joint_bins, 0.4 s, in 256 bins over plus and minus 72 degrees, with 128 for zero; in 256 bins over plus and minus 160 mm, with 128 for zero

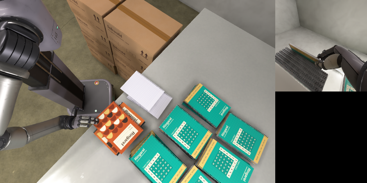R joints 120 114 -19 105 -110 102 -25, 244 -350 916, 97 -17 -16, 16 -3 99, 0, tips 13 33 105, 20 45 105, 5 45 104, -8 36 47. Torso joints 833. Camera 416 -447 1575, 5 33 -94, 100 -7 3

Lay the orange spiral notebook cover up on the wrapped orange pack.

128 128 128 128 129 128 128 0 126 118 134 129 134 131 129 134 133 128 128 128 128
